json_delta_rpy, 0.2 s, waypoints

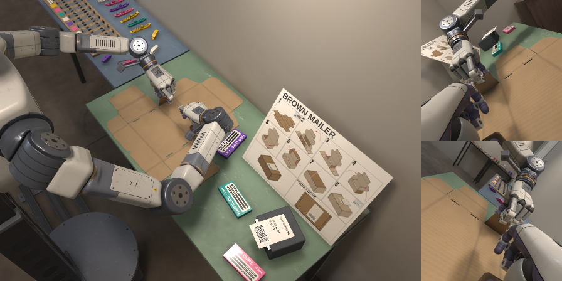R 558 -72 833, 1 28 -96, 3 96 28, 24, tips 15 21 105, 16 76 107, 6 44 74, -10 40 66, -21 39 59. L 558 77 834, 1 -27 -96, -4 96 -27, 24, tips 16 -21 105, 16 -77 107, 6 -43 74, -10 -40 66, -21 -39 59. Base. Camera 59 -784 1927, 38 45 -81, 76 -65 0

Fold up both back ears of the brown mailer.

{"right": {"position": {"x": 1.9, "y": 21.2, "z": -8.7}, "rotation": {"roll": 7.6, "pitch": -0.1, "yaw": -0.1}, "grip": 0.28, "thumb": {"thumb_x": 0.1, "thumb_y": -4.3, "thumb_z": 1.5}, "index": {"index_x": 0.0, "index_y": 0.1, "index_z": 0.0}, "middle": {"middle_x": -0.5, "middle_y": 0.0, "middle_z": -0.1}, "ring": {"ring_x": -0.1, "ring_y": 0.3, "ring_z": 1.0}, "little": {"little_x": 0.3, "little_y": 0.0, "little_z": 0.0}}, "left": {"position": {"x": 1.6, "y": -21.6, "z": -9.7}, "rotation": {"roll": -7.8, "pitch": -0.1, "yaw": 0.0}, "grip": 0.29, "thumb": {"thumb_x": 0.1, "thumb_y": 4.5, "thumb_z": 1.4}, "index": {"index_x": 0.0, "index_y": -0.1, "index_z": 0.0}, "middle": {"middle_x": 0.0, "middle_y": 0.0, "middle_z": 0.1}, "ring": {"ring_x": -0.1, "ring_y": -0.2, "ring_z": 0.4}, "little": {"little_x": 0.3, "little_y": 0.0, "little_z": 0.0}}, "base": {"forward": 0.0, "left": 0.1, "turn_left": 0.0}}
